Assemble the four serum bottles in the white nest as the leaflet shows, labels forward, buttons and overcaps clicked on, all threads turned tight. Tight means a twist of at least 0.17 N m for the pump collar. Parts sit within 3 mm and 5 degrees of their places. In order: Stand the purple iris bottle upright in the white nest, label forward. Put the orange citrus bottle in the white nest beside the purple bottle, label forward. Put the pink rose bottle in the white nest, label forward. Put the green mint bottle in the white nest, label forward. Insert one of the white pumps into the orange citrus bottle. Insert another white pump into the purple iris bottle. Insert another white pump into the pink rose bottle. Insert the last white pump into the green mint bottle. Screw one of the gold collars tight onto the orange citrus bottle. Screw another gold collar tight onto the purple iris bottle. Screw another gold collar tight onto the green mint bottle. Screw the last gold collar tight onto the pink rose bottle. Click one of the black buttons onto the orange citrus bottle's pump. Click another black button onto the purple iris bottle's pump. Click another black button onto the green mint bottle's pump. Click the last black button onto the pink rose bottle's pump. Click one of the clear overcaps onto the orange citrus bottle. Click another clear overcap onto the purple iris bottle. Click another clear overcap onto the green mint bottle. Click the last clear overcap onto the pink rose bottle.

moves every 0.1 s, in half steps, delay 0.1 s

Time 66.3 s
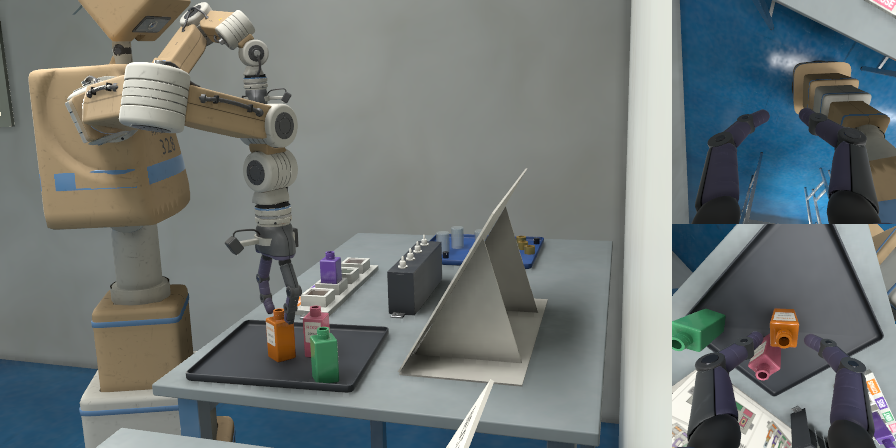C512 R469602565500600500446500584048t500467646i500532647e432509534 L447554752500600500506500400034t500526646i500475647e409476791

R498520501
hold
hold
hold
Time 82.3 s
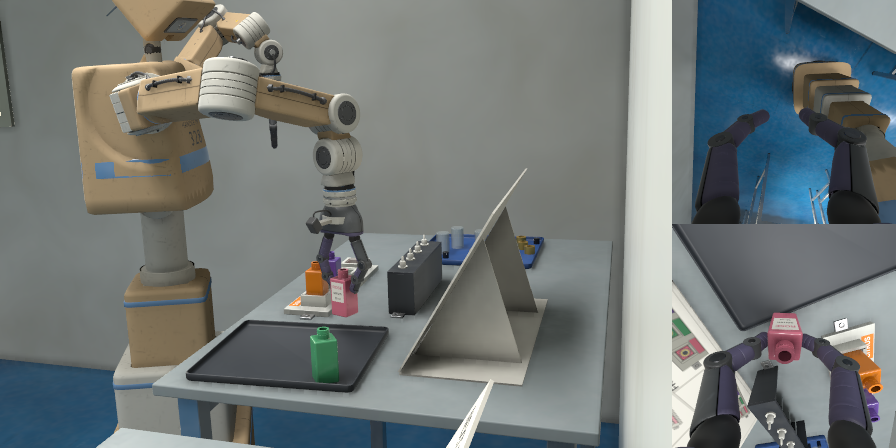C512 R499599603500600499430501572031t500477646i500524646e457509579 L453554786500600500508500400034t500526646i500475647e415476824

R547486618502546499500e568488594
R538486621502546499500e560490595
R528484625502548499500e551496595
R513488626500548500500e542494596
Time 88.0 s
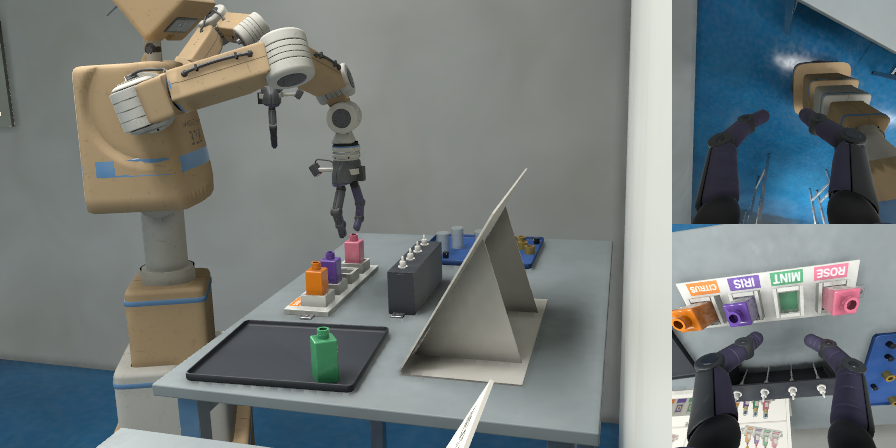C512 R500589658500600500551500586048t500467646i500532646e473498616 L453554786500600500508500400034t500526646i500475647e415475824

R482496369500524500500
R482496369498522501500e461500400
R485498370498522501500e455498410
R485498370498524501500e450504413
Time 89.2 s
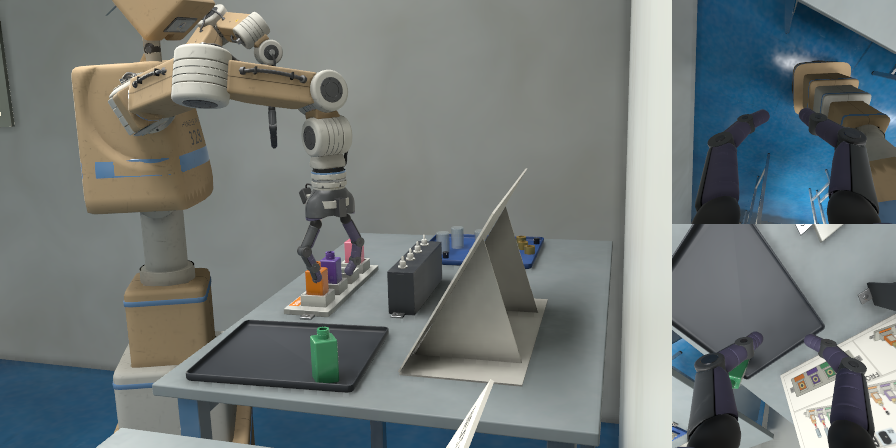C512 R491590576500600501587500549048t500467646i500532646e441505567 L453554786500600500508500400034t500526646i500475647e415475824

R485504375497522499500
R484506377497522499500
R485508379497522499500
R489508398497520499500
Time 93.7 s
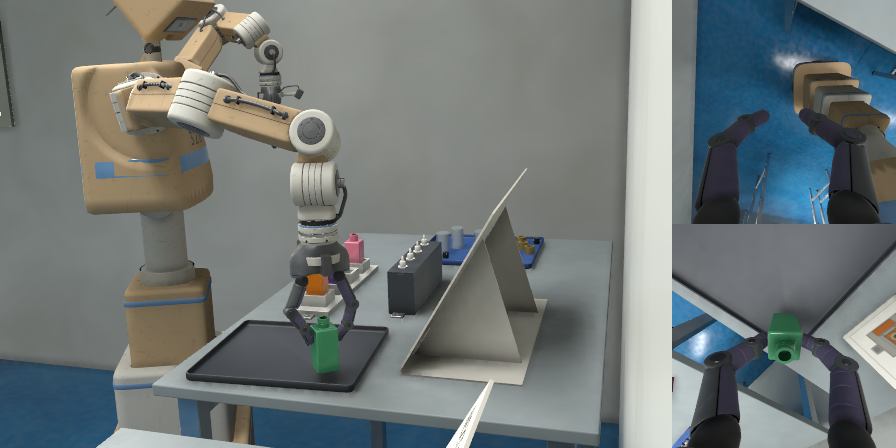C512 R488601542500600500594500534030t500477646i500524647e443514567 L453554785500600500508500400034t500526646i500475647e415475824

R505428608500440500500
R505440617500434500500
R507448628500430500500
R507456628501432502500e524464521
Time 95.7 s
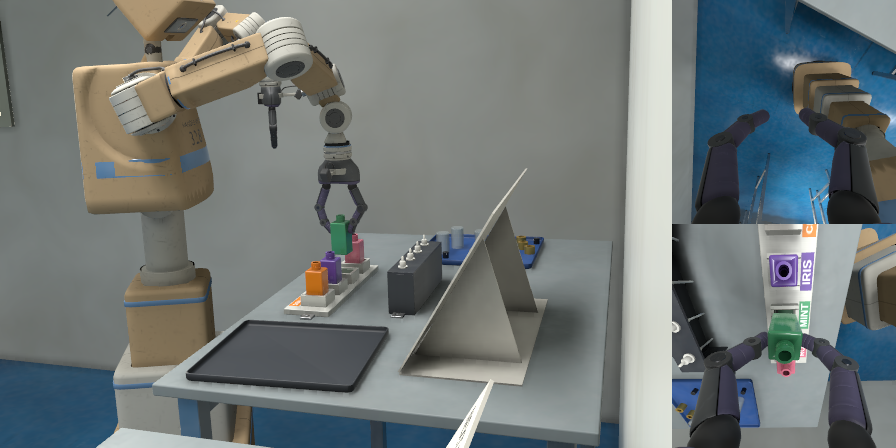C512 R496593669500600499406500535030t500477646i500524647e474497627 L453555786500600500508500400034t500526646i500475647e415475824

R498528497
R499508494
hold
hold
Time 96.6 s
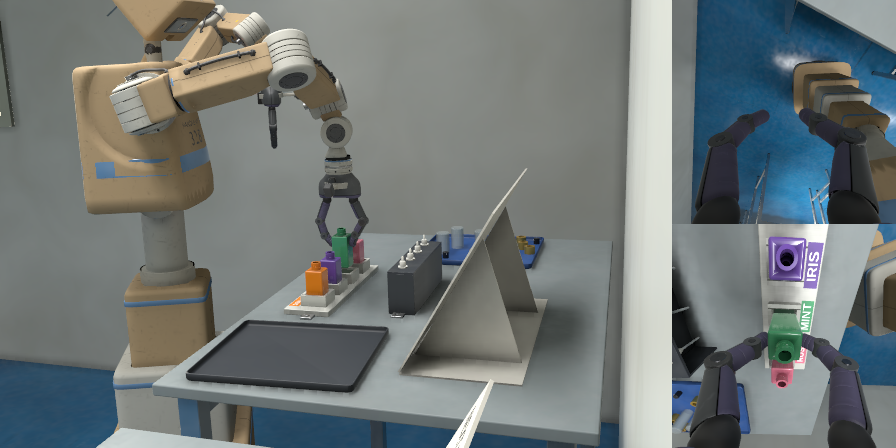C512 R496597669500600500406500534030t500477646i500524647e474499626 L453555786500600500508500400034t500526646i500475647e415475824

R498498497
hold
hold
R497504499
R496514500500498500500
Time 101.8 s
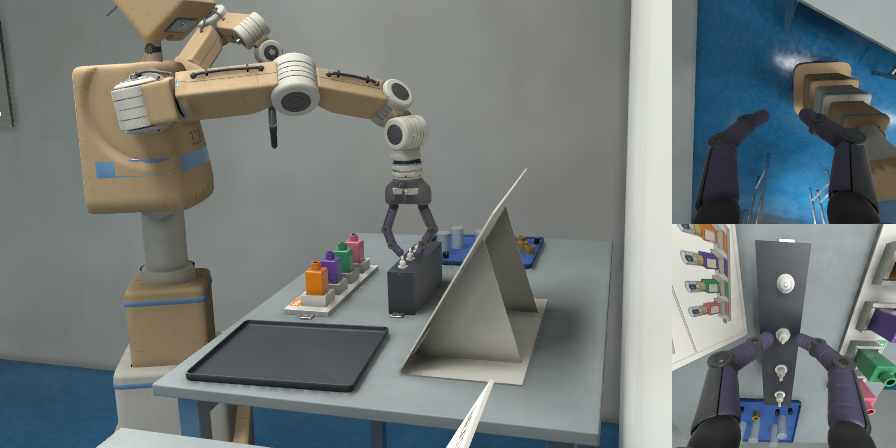C512 R530597638500600500406500533023t500480646i500520646e476511629 L453555786500600500508500400034t500526646i500475647e415475824

Rt500499500i500501500
Rt500505499i500493498
Rt500499500i500502501
hold
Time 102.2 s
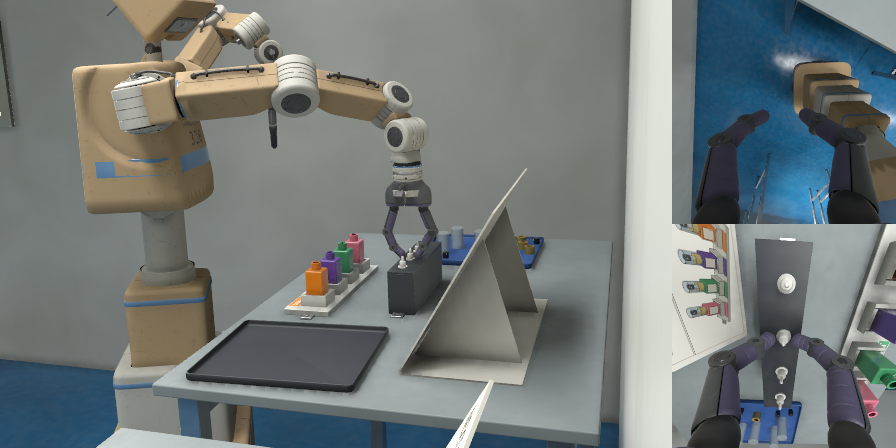C512 R530597638500600500406500533016t500483645i500516645e476511629 L453554786500600500508500400034t500526646i500475647e415475824

hold
R495496499
hold
hold
hold
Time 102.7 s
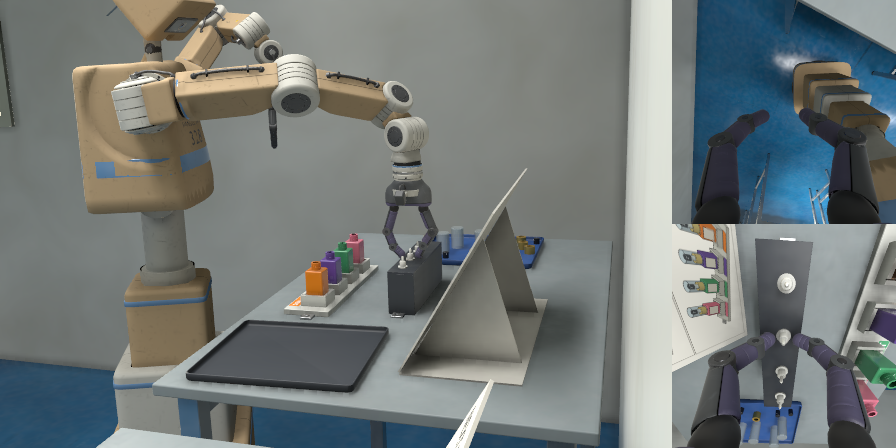C512 R530597638500600500406500533020t500481646i500518646e476511629 L453555786500600500508500400034t500526646i500475647e415475824

Rt500504500i500495500
hold
hold
Rt500504500i500495500
Rt500504500i500495500
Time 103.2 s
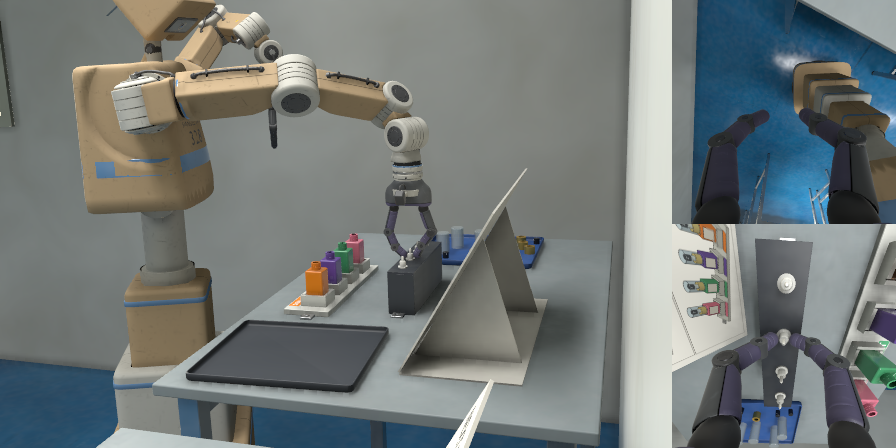C512 R530597638500600500406500533011t500486646i500513647e476511629 L453555786500600500508500400034t500526646i500475647e415475824

Ri500495500
Rt500501499i500496498
Rt500504498i500491496
Rt500508496i500487493
Ri500489495
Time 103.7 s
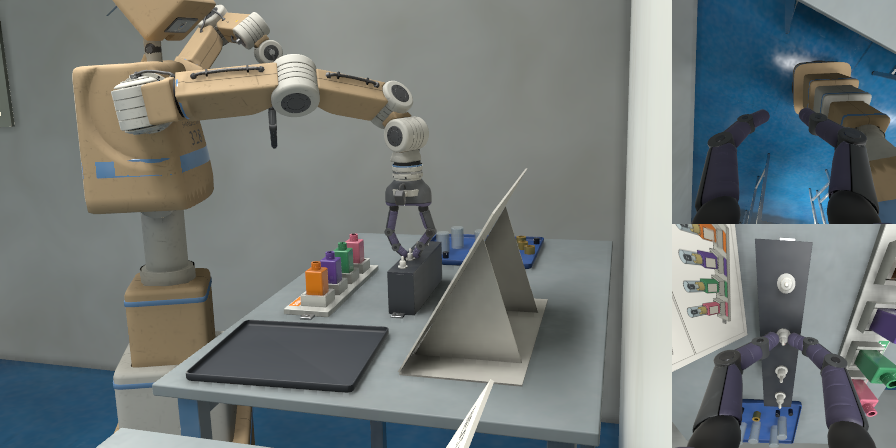C512 R530597638500600500406500533009t500486646i500511647e476511629 L453555786500600500508500400034t500526646i500475647e415475824

Rt500509496i500488495
Rt500509497
hold
Rt500508497
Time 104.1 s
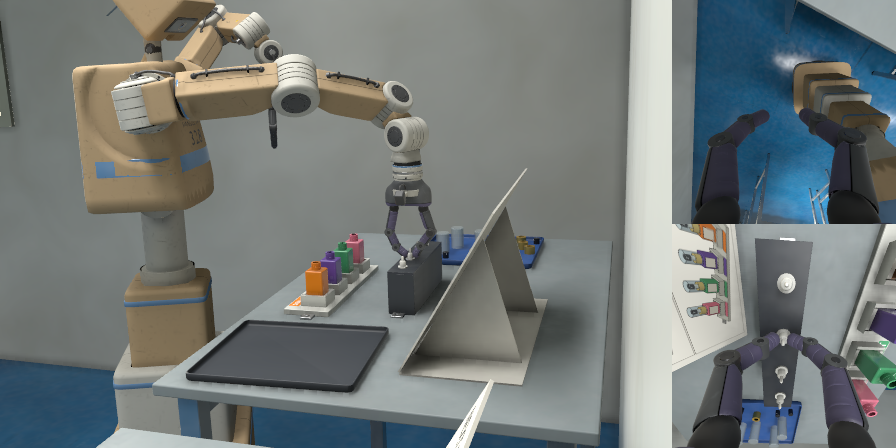C512 R530597638500600500406500533007t500487645i500511646e476511629 L453555786500600500508500400034t500526646i500475647e415475824

hold
R496486498
R496468498
R495438499
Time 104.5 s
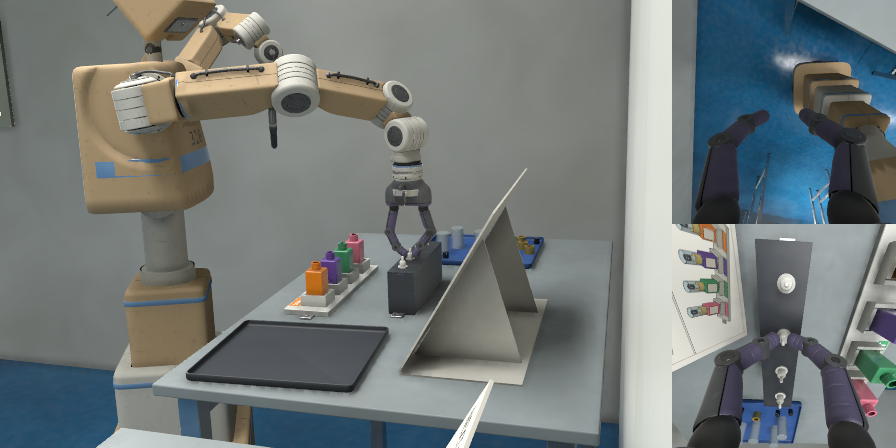C512 R530596638500600500406500533007t500487646i500511646e476511629 L453555786500600500508500400034t500526646i500475647e415475824

R494408497
R492400498
R495408499
R479432496
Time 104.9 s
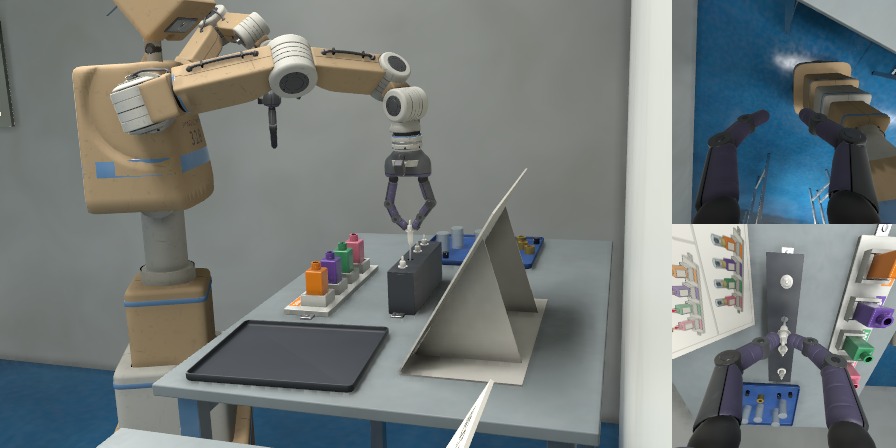C512 R530580638500600500406500533007t500487646i500511646e475501629 L453554786500600500508500400034t500526646i500475647e415475824

R456454491
R428478484501502502500e476450407
R403490480e464452387
R387500480e458464391
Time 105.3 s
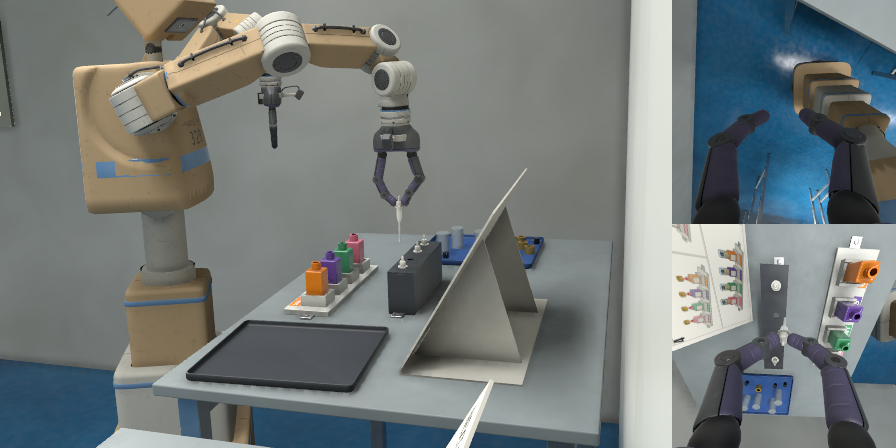C512 R521569636500600500406500533007t500487646i500511646e469488613 L453555786500600500508500400034t500526646i500475647e415475824

R377504483e456480400
R375510484
R380514484
R397514486
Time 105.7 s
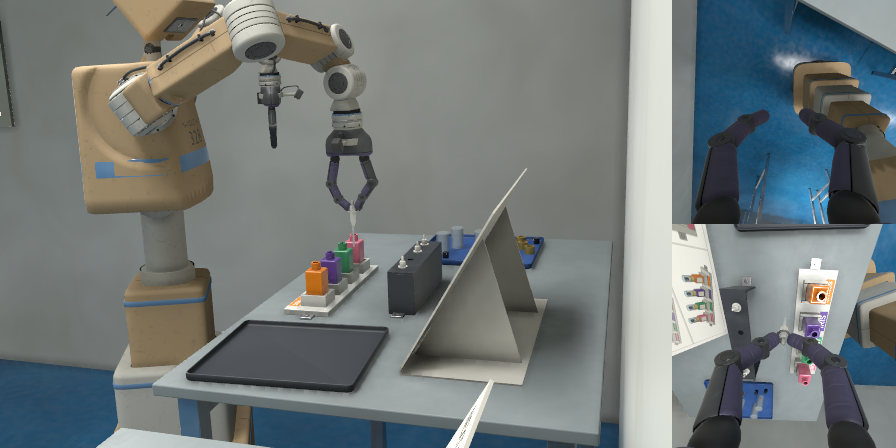C512 R496571633501600500406501533007t500487646i500511646e459486593 L453554786500600500508500400034t500526646i500475647e415475824

R422516489
R453516495499500503500
hold
R493502500
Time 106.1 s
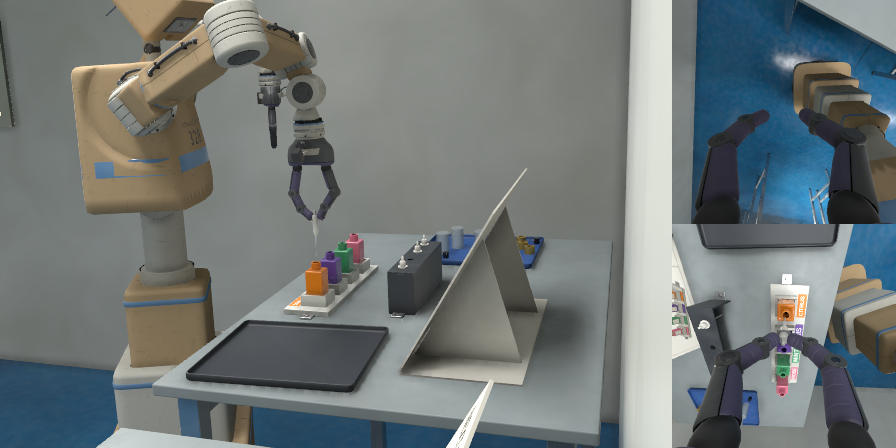C512 R482574631501600500406501533007t500487646i500511646e456488587 L453554786500600500508500400034t500526646i500475647e415475824

hold
hold
hold
hold
R501498502
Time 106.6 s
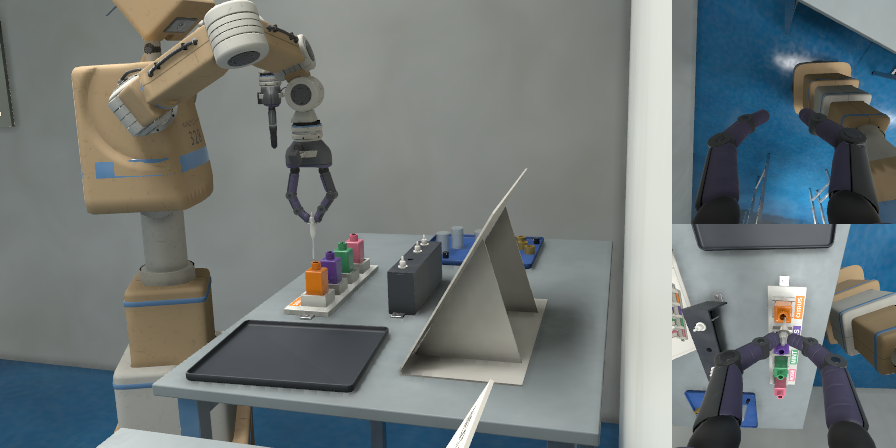C512 R482574631500600500406500533007t500487646i500511646e456488587 L453554786500600500508500400034t500526646i500475647e415475824

hold
hold
hold
R496506500499500498500
R496516500497500495500
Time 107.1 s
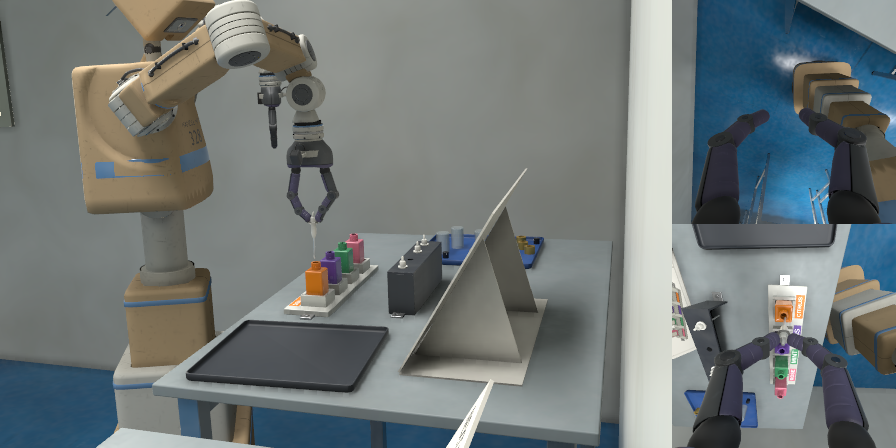C512 R483574631500600500406500533007t500487646i500511646e457488587 L453554786500600500508500400034t500526646i500475647e415475824

R497532499
R499544498e514520504
R496556498e516528504
R497558499e517530506
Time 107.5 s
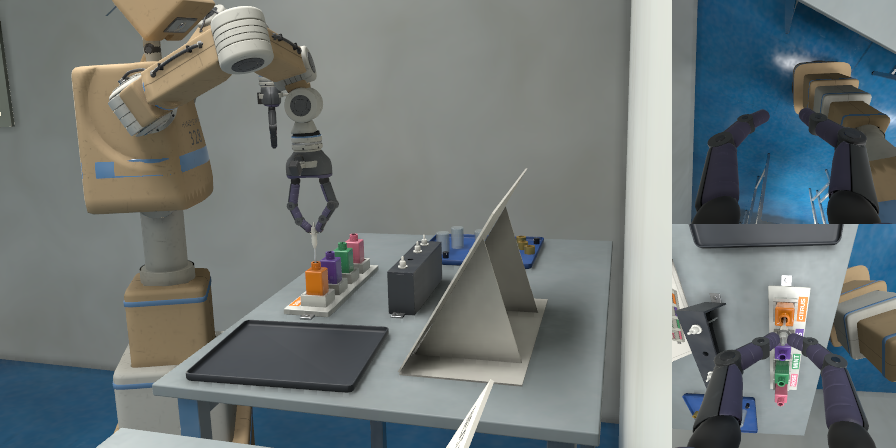C512 R483582631502600498406502533007t500487646i500511646e459492588 L453554786500600500508500400034t500526646i500475647e415475824

R497550499
R497534499
R497526499
R497520499
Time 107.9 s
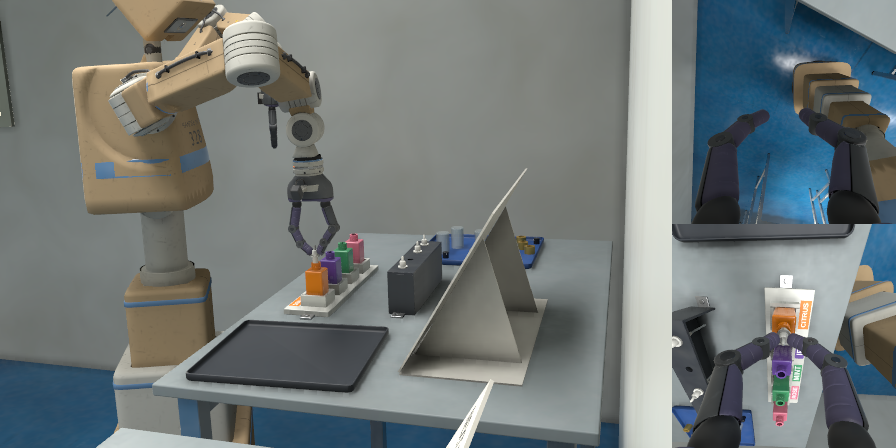C512 R482592631502600498406502533007t500487646i500511646e462497589 L453554786500600500508500400034t500526646i500475647e415475824

hold
hold
R497500499t500508497i500489496
hold
Rt500506497i500492497
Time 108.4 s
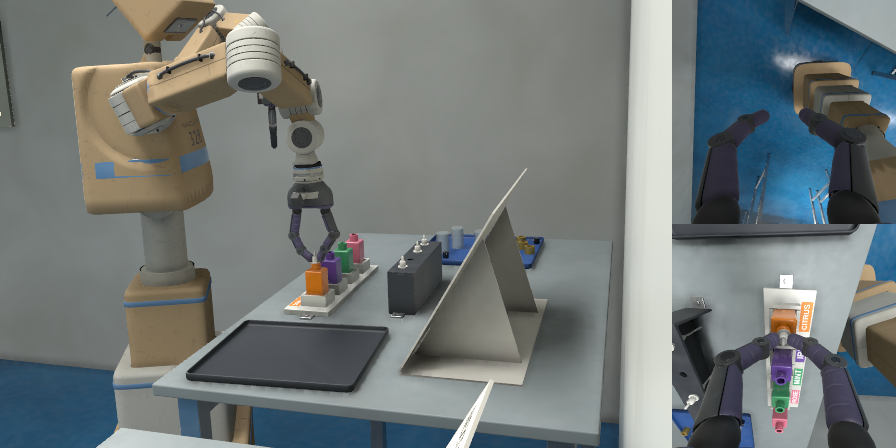C512 R482594631502600499406503533008t500487645i500511646e462498589 L453554786500600500508500400034t500526646i500475647e415475824

Rt500502499i500497499
Rt500499500i500501500
Rt500497500i500503500
Rt500495500i500505500
hold
Rt500498500i500504500
hold
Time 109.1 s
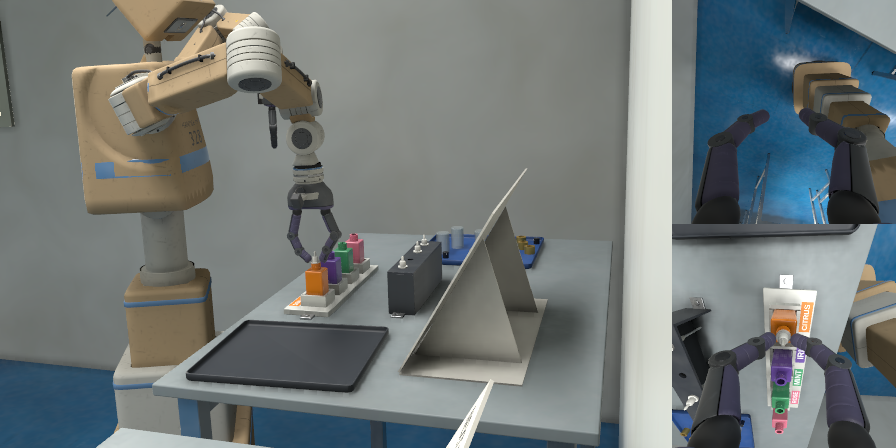C512 R482595631502600499406502533018t500482645i500516646e462498589 L453554786500600500508500400034t500526646i500475647e415475824

Ri500502500
Rt500499500
R499494498
R500478500
R500460500
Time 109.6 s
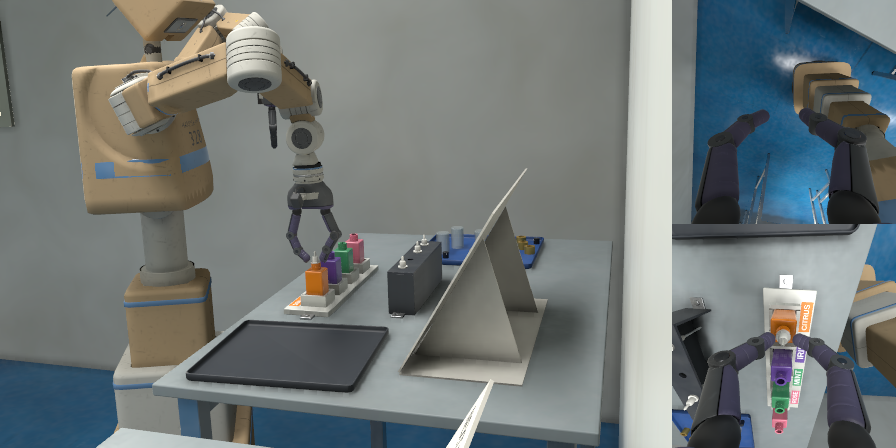C512 R482594631502600499406503533020t500481645i500518646e462498589 L453554786500600500508500400034t500526646i500475647e415475824

R506452499
R522458494
R557470490501500502500
R590484485
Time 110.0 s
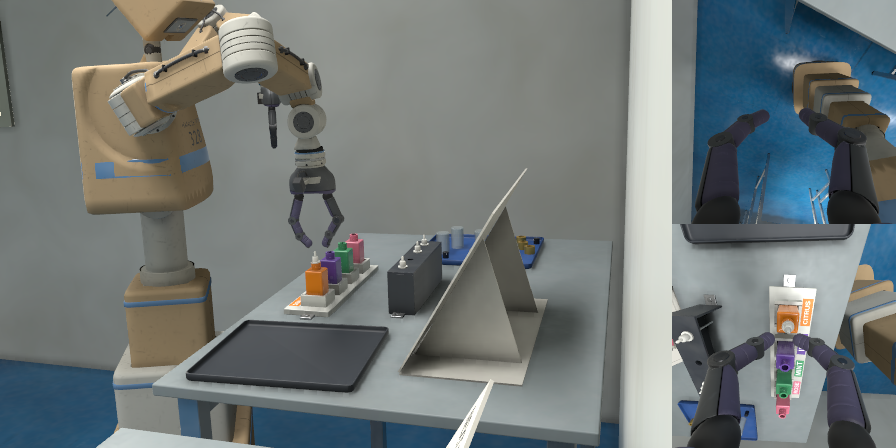C512 R485586631502600499406503533021t500481645i500518646e460494589 L453554786500600500508500400034t500526646i500475647e415475824

R612496482
R618504480500500500500e538512561
R614510481502500499500e541516575
R606514480502498499500e544528588
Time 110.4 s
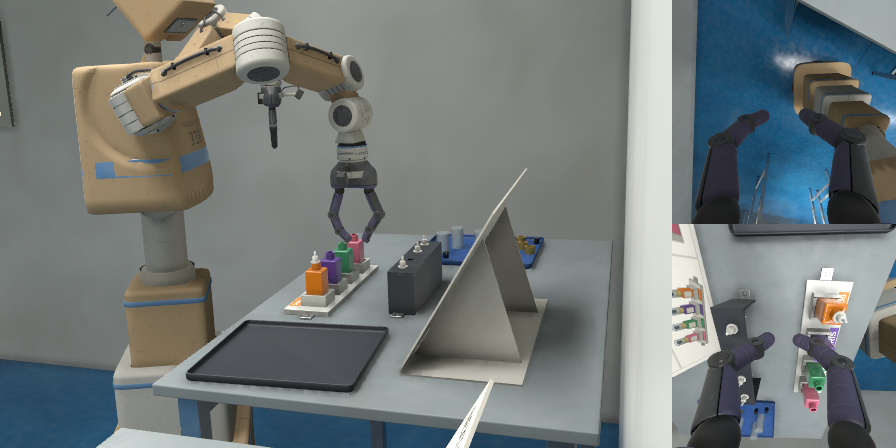C512 R507585627500600500406500534021t500481645i500518646e466495597 L453554786500600500508500400034t500526646i500475647e415475824

R579516484e536540574
R550514490e526540557
R524510493e516530535
hold
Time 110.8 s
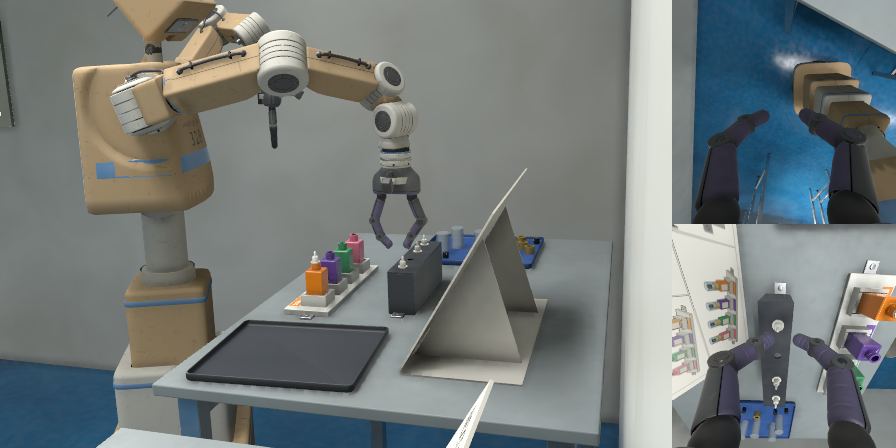C512 R525589624499600501405499533021t500481645i500518646e473502613 L453554786500600500508500400034t500526646i500475647e415475824

hold
hold
hold
R496512500
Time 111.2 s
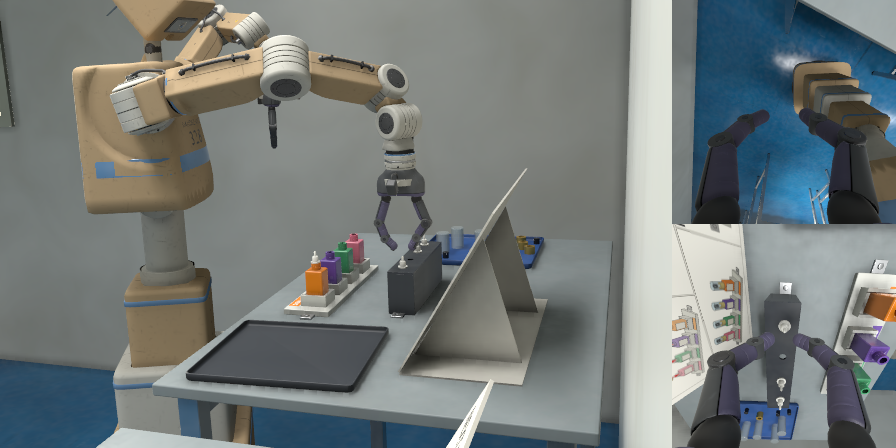C512 R526589624500600500405500533021t500481645i500518646e473503613 L453554786500600500508500400034t500526646i500475647e415475824

R496526500
R495536499
R495534499
R495522499
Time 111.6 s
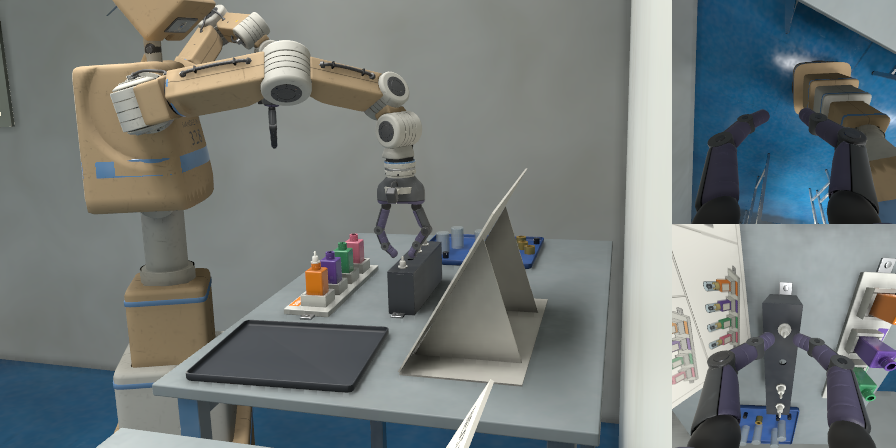C512 R526594624500600500405500533021t500481645i500518646e474505612 L453554786500600500508500400034t500526646i500475647e415475824

hold
hold
hold
hold
Rt500504500i500496500
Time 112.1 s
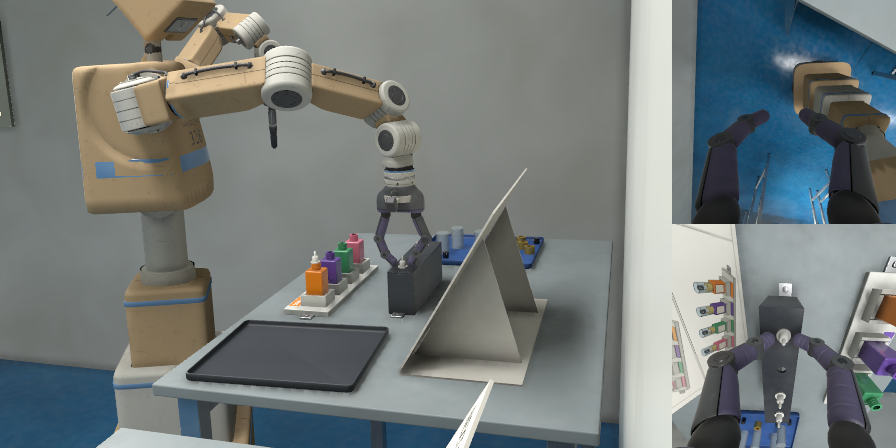C512 R525597624500600500406500533021t500481645i500518646e474507612 L453554786500600500508500400034t500526646i500475647e415475824

hold
Ri500496500
Rt500504500i500496500
Ri500496500
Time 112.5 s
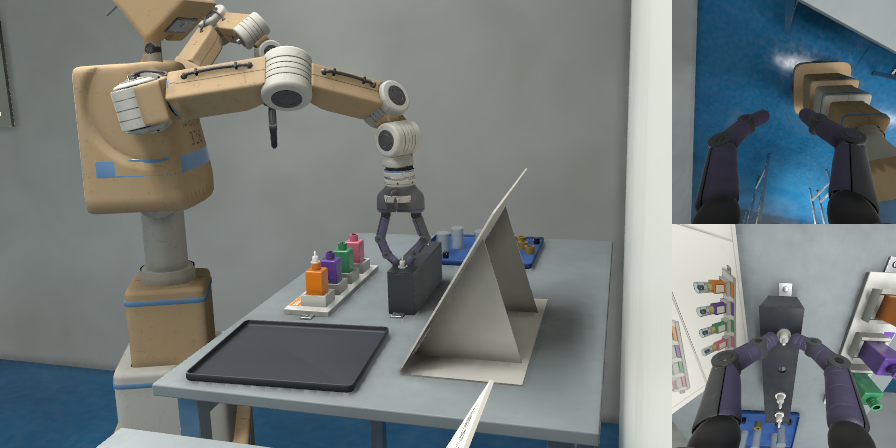C512 R525597624500600500406500533013t500485645i500514646e474507612 L453554786500600500508500400034t500526646i500475647e415475824

Rt500504500i500496500
Rt500499500i500499499
R497498499t500503498i500494497
Rt500506497i500489495
Rt500508497i500489496
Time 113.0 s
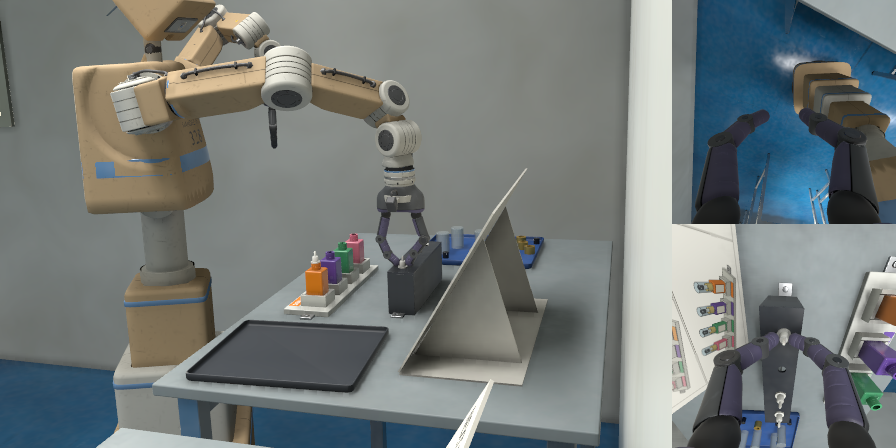C512 R525597624500600500406500533010t500486646i500512646e474507612 L453554786500600500508500400034t500526646i500475647e415475824

hold
hold
Ri500489496
Rt500507497
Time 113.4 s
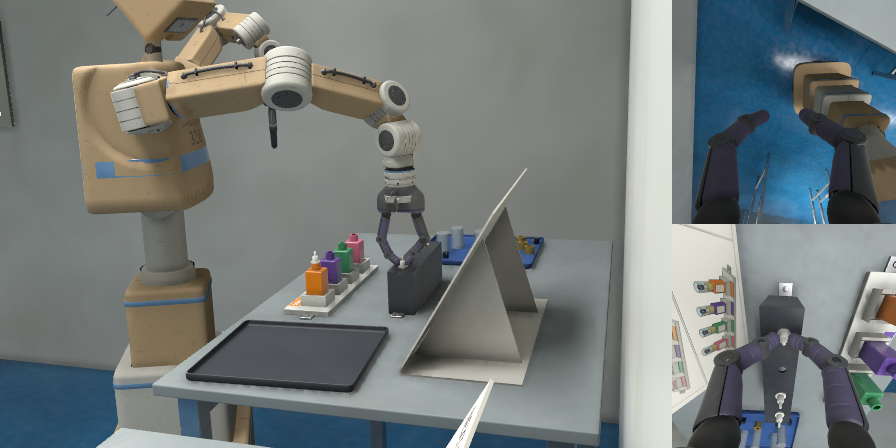C512 R525597624500600500405500533007t500487645i500511646e474507612 L453554786500600500508500400034t500526646i500475647e415475824

R495496499
hold
hold
hold
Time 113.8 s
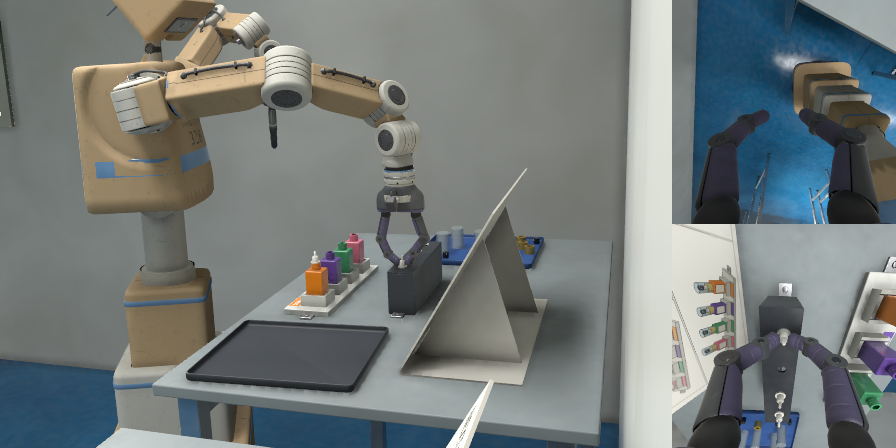C512 R525597624500600500406500533007t500487645i500511646e474507612 L453554786500600500508500400034t500526646i500475647e415475824

R497474499
R497446499
R495412499
R495390499
